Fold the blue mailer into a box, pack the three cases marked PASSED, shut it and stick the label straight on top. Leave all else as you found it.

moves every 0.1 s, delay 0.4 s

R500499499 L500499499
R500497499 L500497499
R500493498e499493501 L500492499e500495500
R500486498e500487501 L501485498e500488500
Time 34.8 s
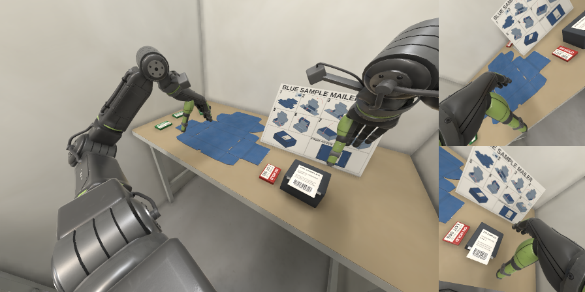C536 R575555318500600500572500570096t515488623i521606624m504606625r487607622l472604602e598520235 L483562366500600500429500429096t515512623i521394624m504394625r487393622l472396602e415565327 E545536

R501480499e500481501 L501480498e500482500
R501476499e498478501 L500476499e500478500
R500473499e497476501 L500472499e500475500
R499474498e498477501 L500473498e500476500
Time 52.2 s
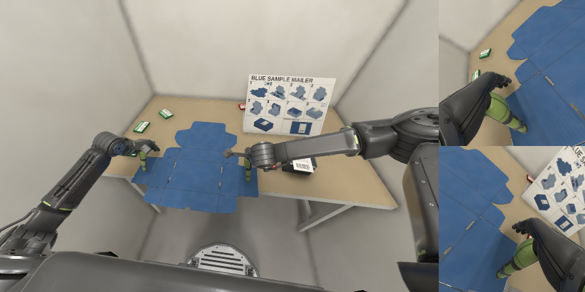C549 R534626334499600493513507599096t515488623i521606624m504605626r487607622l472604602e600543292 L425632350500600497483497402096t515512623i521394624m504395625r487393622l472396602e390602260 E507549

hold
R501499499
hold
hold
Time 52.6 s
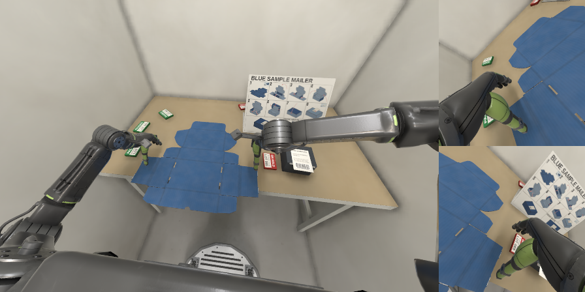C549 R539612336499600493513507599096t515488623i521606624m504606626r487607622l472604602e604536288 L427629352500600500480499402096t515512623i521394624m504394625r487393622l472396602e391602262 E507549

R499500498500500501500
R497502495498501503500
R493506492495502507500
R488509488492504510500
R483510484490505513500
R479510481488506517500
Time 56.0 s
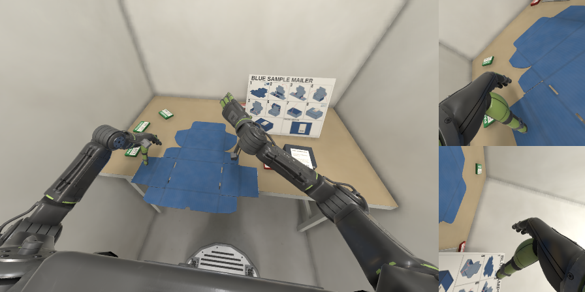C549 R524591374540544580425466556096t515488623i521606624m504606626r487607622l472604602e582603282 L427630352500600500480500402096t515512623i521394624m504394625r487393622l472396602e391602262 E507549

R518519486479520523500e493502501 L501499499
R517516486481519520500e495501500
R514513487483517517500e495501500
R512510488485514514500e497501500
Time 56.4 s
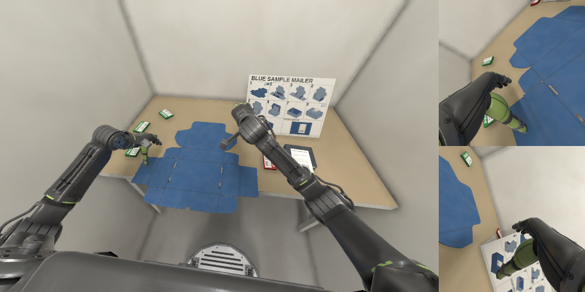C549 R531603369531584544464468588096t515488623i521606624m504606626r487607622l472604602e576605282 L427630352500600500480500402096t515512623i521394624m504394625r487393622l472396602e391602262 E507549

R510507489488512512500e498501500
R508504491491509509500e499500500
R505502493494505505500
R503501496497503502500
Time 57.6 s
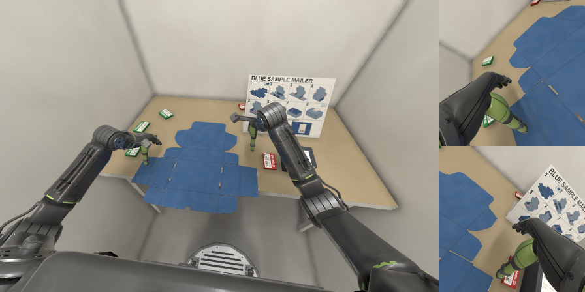C549 R538613358500600499509501600096t515488623i521606624m504606626r487607622l472604602e574606282 L427630352500600500480500402096t515512623i521394624m504394625r487393622l472396602e391602262 E507549

hold
hold
hold
hold
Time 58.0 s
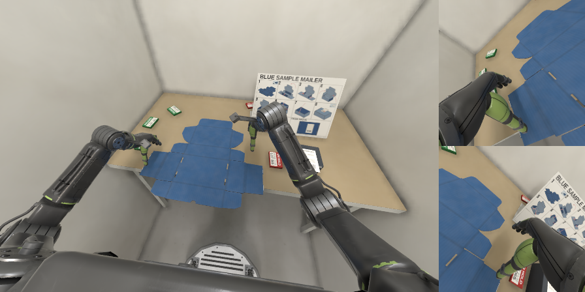C549 R538612358500600500509500600096t515488623i521606624m504606626r487607622l472604602e575606283 L427629352500600500480500402096t515512623i521394624m504394625r487393622l472396602e391602263 E507549

hold
hold
hold
hold
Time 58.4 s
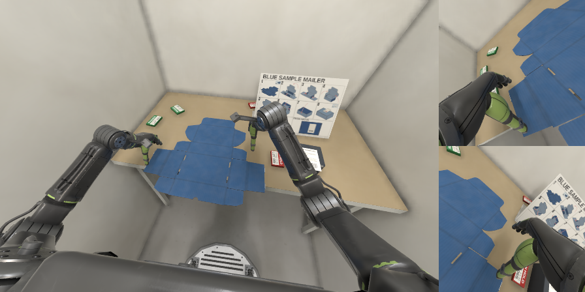C549 R539614358500600499509501600096t515488623i521606624m504606626r487607622l472604602e574606281 L427630352500600499480499402096t515512623i521394624m504394625r487393622l472396602e391602261 E507549

hold
hold
Rt503502501i500502499
Rt530521502i501506497m500507499r500502499
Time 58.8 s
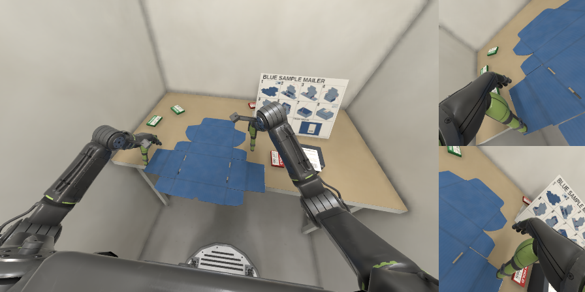C549 R538613358500600499509501600096t515488623i521606624m504606626r487607622l472604602e575606282 L427630352500600500480500402096t515512623i521394624m504394625r487393622l472396602e391602262 E507549

Rt555551491i503523487m500523494r499512496l498503498
Rt556579471i505532479m500538484r497520491l494509493
Rt523590454i505532477m500534483r496532480l490515487
Rt488572458m500524483r496525482l490518483
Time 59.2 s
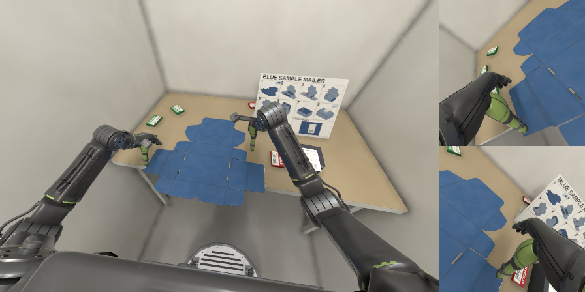C549 R538613358500600499509501600096t522491624i521606624m504607625r487607621l472604602e574606282 L427630352500600500480500402096t515512623i521394624m504394625r487393622l472396602e391602262 E507549

Ri501509491m500511489l493512488
Rt487513493m501504495r499501499l497503496
Rt497502499i499487508m501493506r500494505l499500500
Rt503497503i498463512m501469516r502479512l501491507
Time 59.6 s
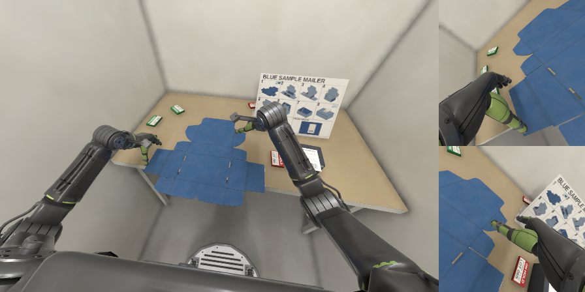C549 R538613358500600499509501600041t574587584i526638603m504648608r484638604l464616593e574606282 L427630352500600500480500402096t515512623i521394624m504394625r487393622l472396602e391602262 E507549

Rt504496503i497450507m500450512r503458511l504474511
Rt504495503i498455494m500445501r503450502l507457507
Rt504497501m500465495r502460494l506460498
Rt502498501m500484496
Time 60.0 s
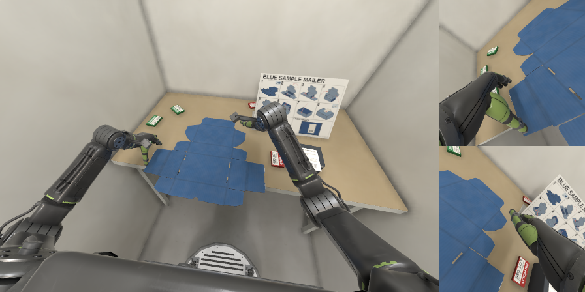C549 R538613358500600499509501600025t560601576i526633607m505648607r483638605l461621588e574606282 L427630352500600500480500402096t515512623i521394624m504394625r487393622l472396602e391602262 E507549

Rt501499500m500493497l501491496
Rr500497498l500496497
Rt503492506
Rt501492504l500498498
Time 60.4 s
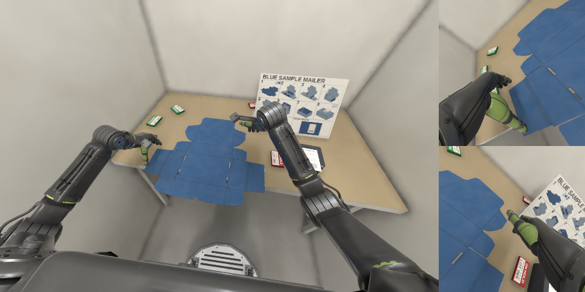C549 R538613358500600499509501600000t565596580i523581605m505588613r486581608l468573594e574606282 L427630352500600500480500402096t515512623i521394624m504394625r487393622l472396602e391602262 E507549

Rt510487505
Rt524474505
Rt525474504
Rt523472501
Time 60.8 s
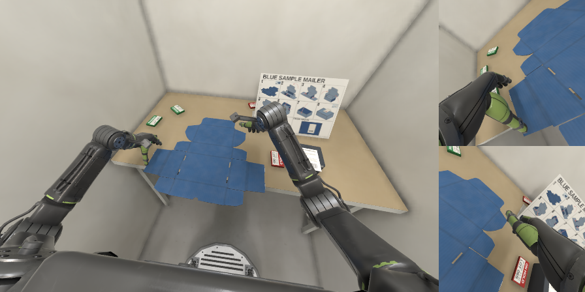C549 R538613358500600499509501600000t566590584i523580605m505584611r486579606l468569591e574606282 L427630352500600500480500402096t515512623i521394624m504394625r487393622l472396602e391602262 E507549

Rt518470497
Rt515470495
Rt512471494
Rt509471492
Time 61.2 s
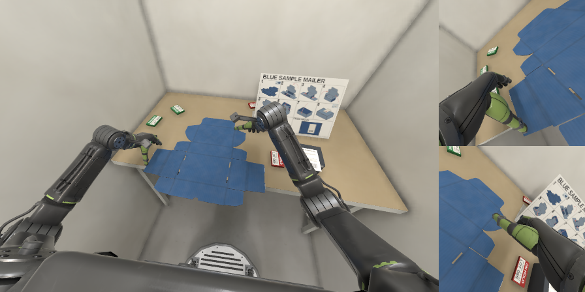C549 R538613358500600499509501600004t591564588i523580605m505584611r486579606l468569591e574606282 L427630352500600500480500402096t515512623i521394624m504394625r487393622l472396602e391602262 E507549

Rt506470490
Rt504471489
Rt501471487
R500500503t500476489 L500503499t500497501i500501501r500504500l500503502
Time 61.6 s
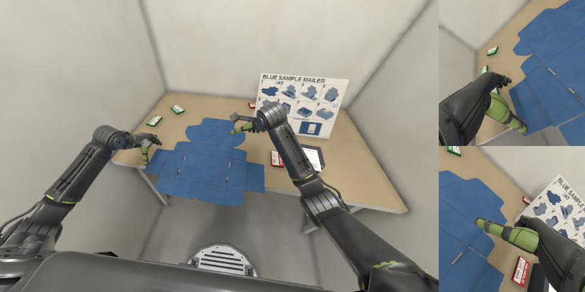C549 R538613358500600499509501600038t607529582i523580605m505584611r486579606l468569591e574606282 L427630352500600500480500402096t515512623i521394624m504394625r487393622l472396602e391602262 E507549

R500503512501499500500e505492506 L500512499t500487503i500506502m500503500
R499507524502498500500e510484511 L500521498501499500500t500496501i500502501m500502500l500502501
R500512535503498500500e507480514 L500526498502499500500t500499500i500502501m500503500
R499514543504498500500e496482515 L500523498503499499500t500505499
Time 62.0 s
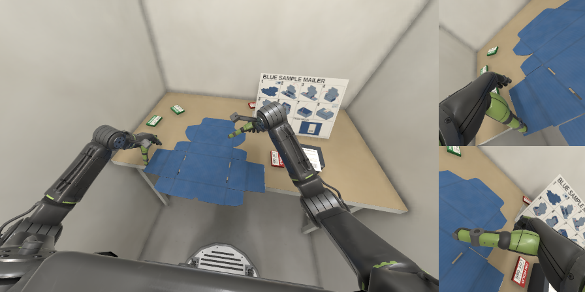C549 R538613359500600499509501600073t611494568i523580605m505584611r486579606l468569591e574606282 L427630352500600500480500402096t515512623i521395624m504394625r487394622l472396602e391602262 E507549

R499514546505498500500 L500515498506500499500
R498514547505497500500 L499507497510500498500t500501500
R498513546505497500500 L499501495514500497500
R498512541505498500500 L500501494515499497500
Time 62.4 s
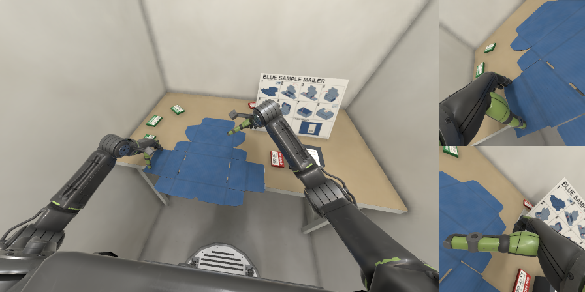C549 R538618373500600502506498600077t611490567i523580605m505584611r486579606l468569591e576598288 L426640352500600502481502402095t515507624i521398626m504397625r488397622l472400605e392606258 E507549

R498510532504498500500 L500502495512499498500
R499506521 L500503496508500499500t500496501m500501500
R500502509 L500504498t500492502i500503501m500502500
R500500502 Lt500490502i500504501m500503500
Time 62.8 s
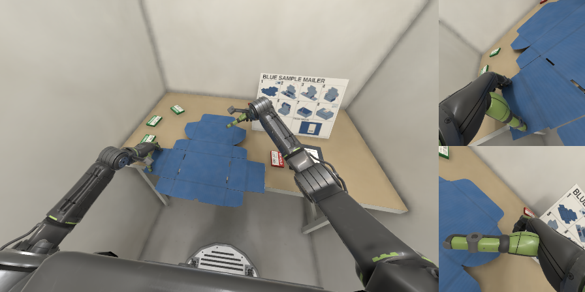C549 R537624393500600508503492600078t611490566i523580605m505584611r486579606l468569591e566590295 L426641352504598520482520404096t515510624i521398626m504397625r488397622l472400605e392608248 E507549

R501500500501500500500 Lt500492502i500503501
Lt500494502i500501500
R500504499 Lt500496501i500498499m500501500
R500513499 Lt500497501
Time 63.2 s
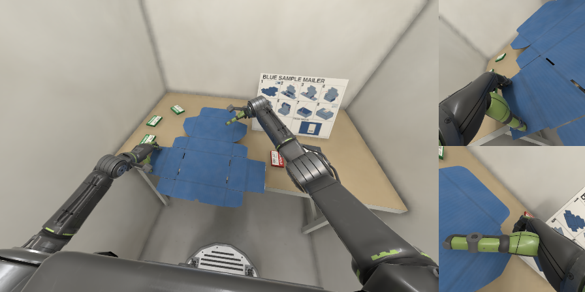C549 R537626399500600510501490600078t611489566i523580605m505584611r486579606l468569591e562585298 L426641351505596526482527405095t515510624i521400626m504397625r488397622l472400605e393609245 E507549

R500522498 Lm500499500
R500527495 Lt500497501
R499524490 Lt500497501
R498514486 Li500495499
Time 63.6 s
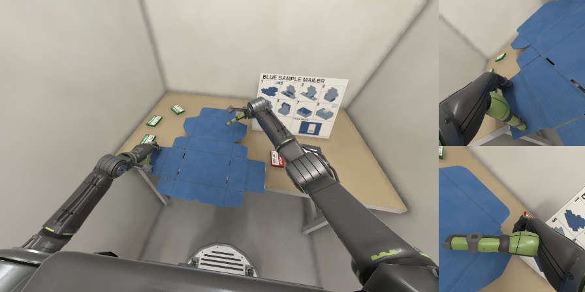C549 R537627399500599510501490599078t611489566i523580605m505584611r486579606l468569591e562586298 L426641351505596526482527405093t515509624i521403627m504399625r488397622l472400605e393609245 E507549

R499504487 L501505499500500500500i500496499
R500501492 L501507499497500500500t500496501
R500500497 L502509500492500501500t500496501
L502511502487500502500t500495501m500501500
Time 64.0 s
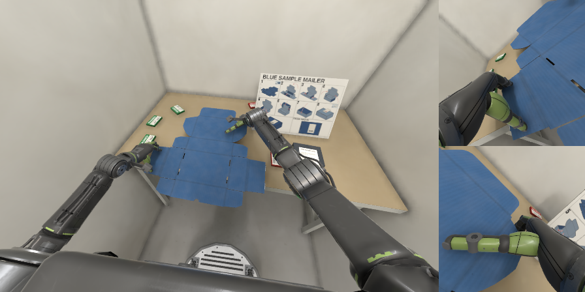C549 R536638396500599510501490599078t611489566i523580605m505584611r486579606l468569591e562592294 L426641351505596526482527405094t515510624i521403627m504398625r488397622l472400604e393609245 E507549

R500498499 L502513503485501503500t500496501
R500497499 L503516503486501503500t500497501
R500489498 L503517503489500502500
R500476495 L502517502493500501500i500499500
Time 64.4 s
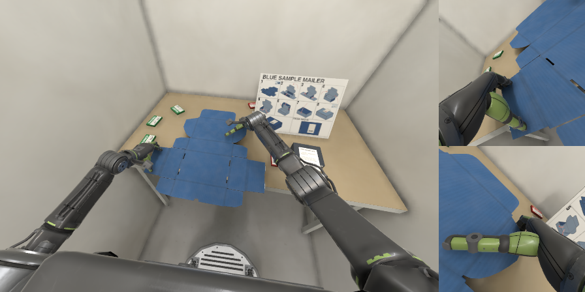C549 R536639394500599510502490599078t611489566i523580605m505584611r486579606l468569591e563595293 L426642352503599515482515403096t515509624i521400626m504397625r488397622l472400604e392608251 E507549

R498464490501500500500 L501517499495501500500t501491502i500501500m500498502
R497459484e517501497 L501517498
R496460478501498500500 L501517497495500500500t501492502
R495464471501495500500 Lt501494502i500499500m500496502
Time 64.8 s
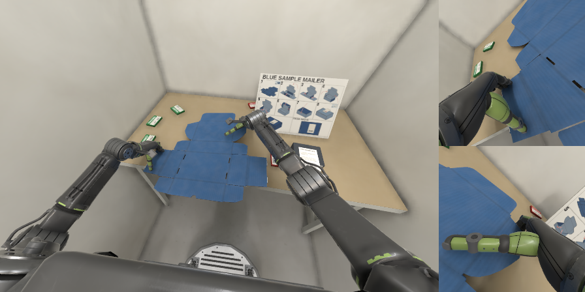C549 R536636393500599510502490599079t611489566i523581605m505584611r486579606l468569591e564595293 L426643354500600502482502402096t514512623i521400626m504402623r488397622l472399604e393606259 E507549

R494470464501493501500
R494475460501491501500 Lt501495502i500498500m500495502
R494479457501489500500
R493482455500487500500
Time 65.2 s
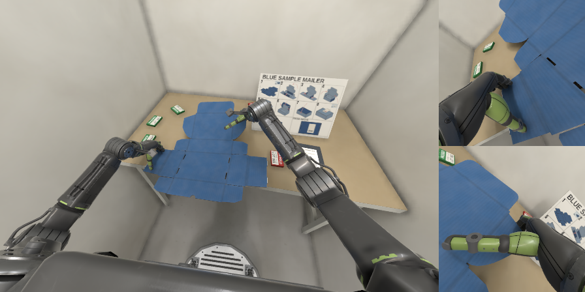C549 R534617384500599513499487599079t611489566i523582605m505584611r486579606l468569591e572596291 L426643355500600503481502402095t514512623i521401626m504403623r488397622l472399604e394607261 E507549

R493486455500487500500 Lt502496501i500497499
R493490454500487500500e520507484
R493495454500486500500
R494500454500484501500
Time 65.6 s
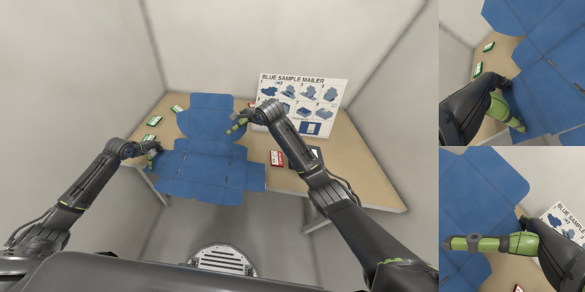C549 R532607365497599514484485598079t611489566i523582605m505584611r486579606l468569591e581601285 L426643355500600503481503402094t513511623i521401626m504403623r488397622l472399604e393607261 E507549

R494507454500482501500
R494513456501481500500
R494518460500482500500
R495521466499484500500
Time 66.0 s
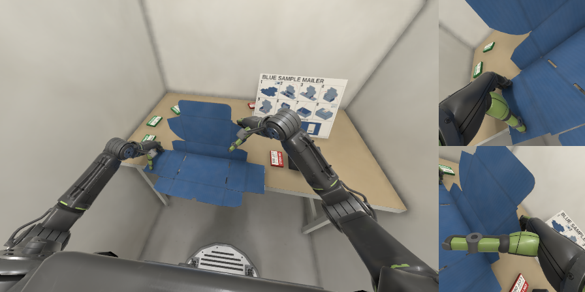C549 R529605347495599515467484593079t611489566i523581605m505584611r486579606l468569591e587604279 L426643355500600503481503402094t513511623i521401626m504403623r488397622l472399604e394607261 E507549

R496521473499486500500
R497520481498488499500
R498518486497490499500
R499518488497492498500
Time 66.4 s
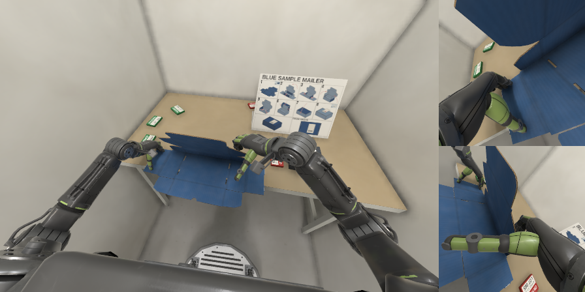C549 R526612326490599514441483579079t611488566i523581605m505584611r486579606l468569591e598610264 L426643355500600503481503402095t514512623i521401626m504403623r488397622l472399604e394607261 E507549

R498516490498493498500
R498513492498493499500
R499509495499495499500
hold
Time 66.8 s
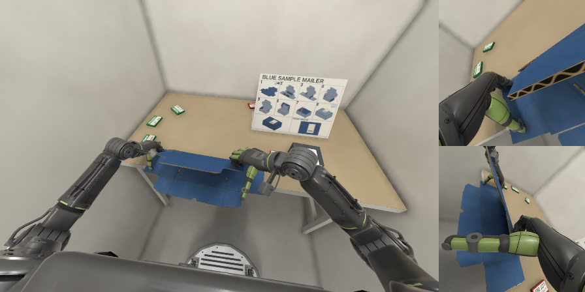C549 R526620318490599510429486569079t611488566i523581605m505584611r486579606l468569591e602611258 L426643355500600503481502402095t514512623i521401626m504403623r488397622l472399604e394607261 E507549

hold
R499501502
hold
hold
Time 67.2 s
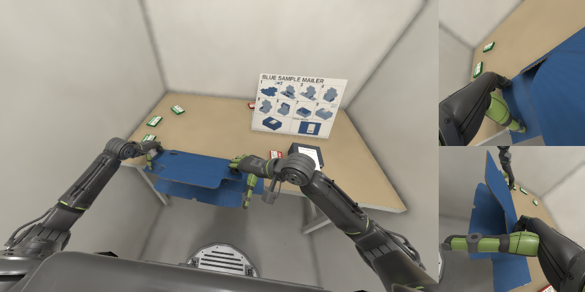C549 R525624315491599508424488564079t611488566i523581605m505584611r486579606l468569591e603611256 L426643355500600503481503402095t514512623i521401626m504403623r488397622l472399604e394607261 E507549

R499498504500501500500
R500494508500504501500
R501486516501508501500
R503476527501513501500
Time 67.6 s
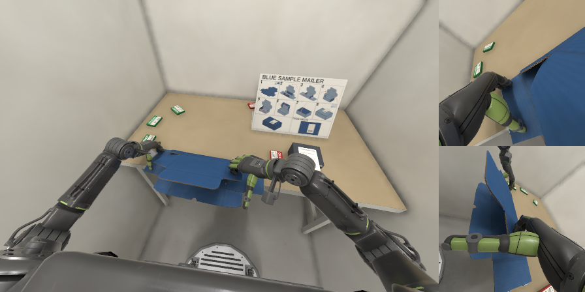C549 R525624315491599508424488564079t611488566i523581605m505584611r486579606l468569591e603611256 L426643355500600503481503402095t514512623i521401626m504403623r488397622l472399604e394607261 E507549

R503470535502517501500
R503471539502519501500
R504475542501519501500
R504480545500518500500
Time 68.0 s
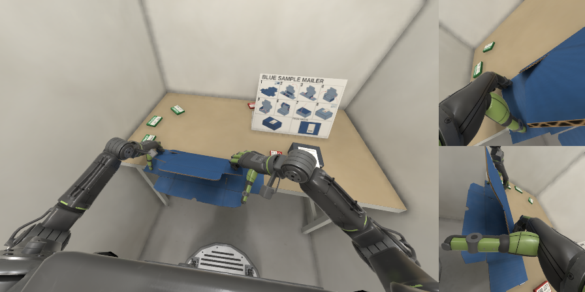C549 R526617321490599511433486573079t611488566i523580605m505584611r486579606l468569591e600610261 L426643355500600503481503402095t514512623i521401626m504403623r488397622l472399604e394607261 E507549

R504487548499518499500
R505494549499517499500
R505494548499514499500
R505486542500511499500
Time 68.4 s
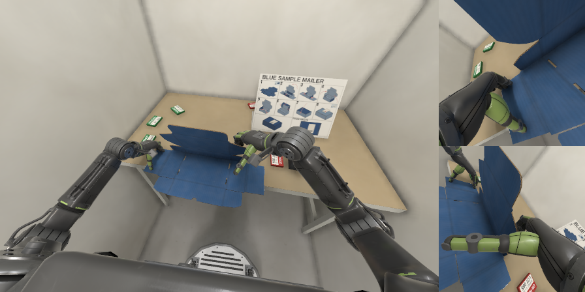C549 R528606338492599515456484588079t611488566i523580605m505584611r486579606l468569591e592607273 L426643355500600503481503402095t514512623i521401626m504403623r488397622l472399604e394607261 E507549

R503476530500507499500
R499470511499502500500
R494469492499497500500
R490472475498494499500
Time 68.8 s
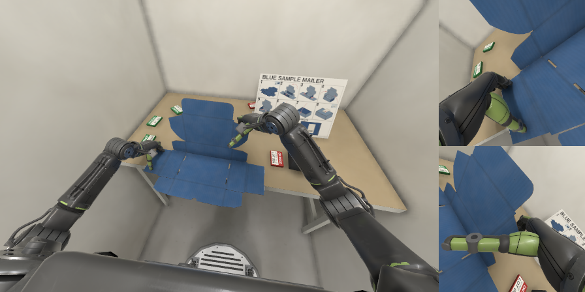C549 R530603355496599514474486595079t611488566i523580605m505584611r486579606l468569591e586602282 L426643355500600503481503402095t514512623i521401626m504403623r488397622l472399604e394607261 E507549

R489477468498493499500
R491483473498494499500
R494489484498496500500
R497495494499498500500
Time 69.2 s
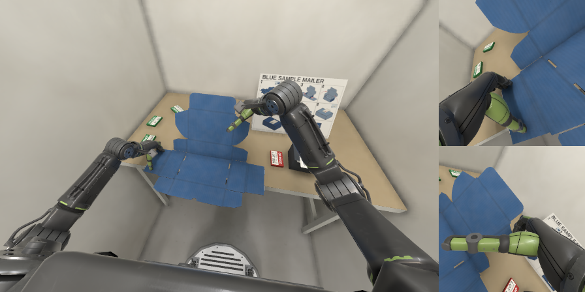C549 R529589354497599512473487596079t611488566i523580605m505584611r486579606l468569591e582594290 L426643355500600503481503402095t514512623i521401626m504403623r488397622l472399604e394607261 E507549

hold
hold
hold
hold
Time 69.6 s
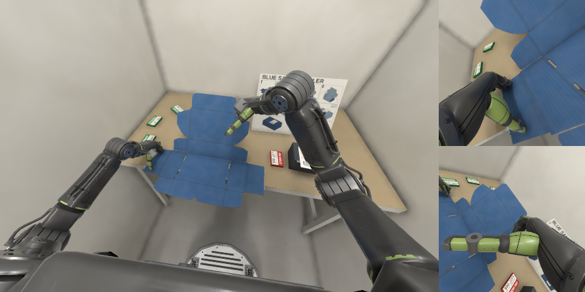C549 R526583346496599511468489594079t611488566i523580605m505584611r486579606l468569591e582592291 L426643355500600503481503402095t514512623i521401626m504403623r488397622l472399604e394607261 E507549

hold
R499501504
R499502506
R499502505
hold
R499501502
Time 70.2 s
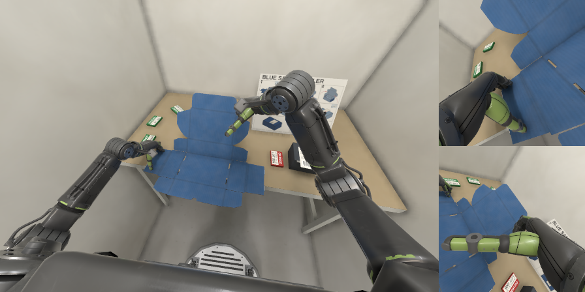C549 R526583346497599510468489594079t611488566i523580605m505584611r486579606l468569591e581592291 L426643355500600503481503402095t514512623i521401626m504403623r488397622l472399604e394607261 E507549

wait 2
Rt496497506i500502504m500501501
Rt477492528i499509514m500504504r500502503l500501502
Rt447492547i498519519m500510510r501510510l501508509
Rt418500548i498524513m499517512r501517514l503521514
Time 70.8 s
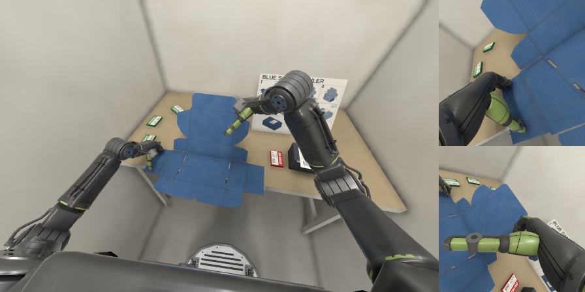C549 R526584347497599510467489594079t611488566i523580605m505584611r486579606l468569591e581592291 L426643355500600503481503402095t514512623i521401626m504403623r488397622l472399604e394607261 E507549

Rt427507531i499512506m499516510r501521512l503534508
Rr500518506l503527501
Ri499500500m500505501r500511502l502513497
Rt494502500i500502499m500502500
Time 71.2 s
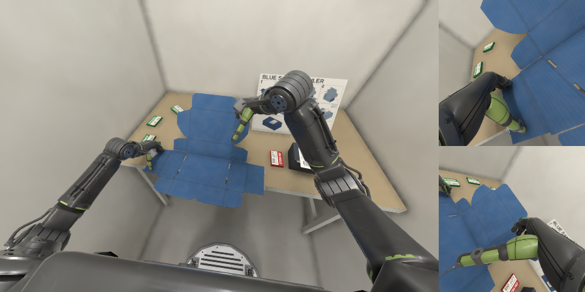C549 R526584347497599510467489594096t562479611i522601624m505595621r487589616l469578601e581592291 L426643355500600503481503402095t514512623i521401626m504403623r488397622l472399604e394607261 E507549

Rt498504501i500497501m500497500r500496500l501498501 Lm500496502
R496507495502501501500t499515501i500485501m500488500r500488500l501492505 Lt501496502
R491515486506503502500t500516501m500488500l501488506 Lt501497501i500496498r500499500l500498499
R484526476510505503500m500488500r500489500l500494503 L501514497t501498501i500495498m500495501r500498500
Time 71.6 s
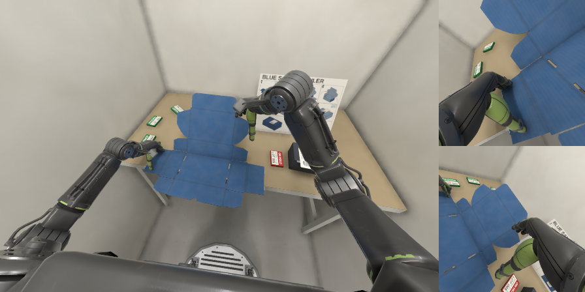C549 R526584347497599510467489594096t516488623i521605624m504606625r487607622l472604602e581592291 L426643355500600503481503402095t514512623i521401626m504403623r488397622l472399604e394607261 E507549

R477534468513506504500m500495500r500496500l500495502 L501509497l500498499
R471540467514505504500t500502500m500499500r500495500l500498501 L500500497t502498501i501493498m501493502
R467542470513504504500t499500500m500498500 L501489498i501493498m501493502
R465542474512504503500 L504478498497504500500i501493498m501491502
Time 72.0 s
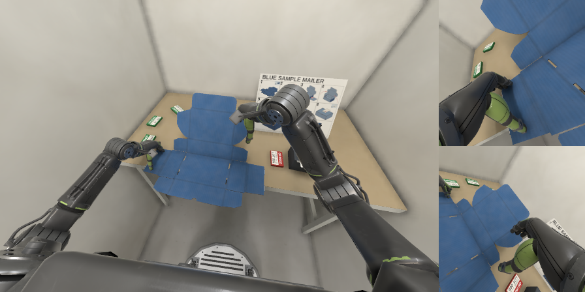C549 R522590341495598519472480594073t515503624i521590626m504593625r487595622l472594607e582600286 L426643355500600503481502402095t513512623i521401626m504403623r487396622l472398604e394607261 E507549

R464542476512504503500e485527467 L508470496499508500500i500499499m500497500
R464542477512504503500i500499500e484524468 L515475492501516500500m499500500
R464542477512504503500e482521468 L523484489502524499500t500501500
R468538472510503502500 L526491488502528499500m500502500
